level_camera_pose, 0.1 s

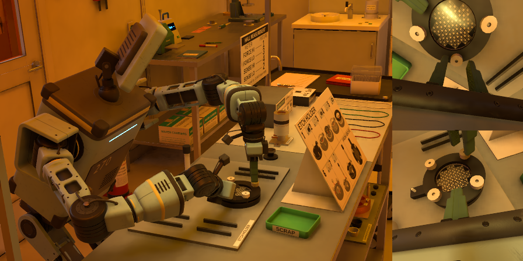R 71 777 1564, 44 56 70, 85 -1 -53, 0. L 148 754 1639, 0 100 -1, 1 1 100, 35. Base. Camera 832, -2 34 94, 100 5 0
R518694641544556570585499447000 L537689660500600499501501600035 B500500500

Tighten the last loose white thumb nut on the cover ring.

R518696641543557570585500447000 L537688660500600499459500591035
